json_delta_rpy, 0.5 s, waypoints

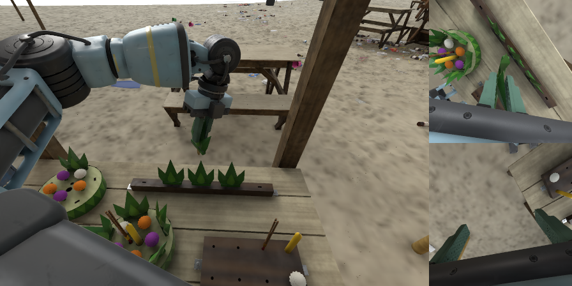R 325 -327 336, 0 0 -100, 0 100 0, 110. L 494 217 245, -25 16 -95, 80 -52 -30, 15. Base. Head 23 42. Camera 153 32 570, 68 29 -67, 39 -92 0

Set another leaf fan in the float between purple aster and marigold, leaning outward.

{"right": {"position": {"x": 0.1, "y": 0.0, "z": -0.1}}, "left": {"position": {"x": -62.4, "y": 119.0, "z": -35.2}, "rotation": {"roll": 0.4, "pitch": 0.1, "yaw": -34.1}, "grip": 0.11}}
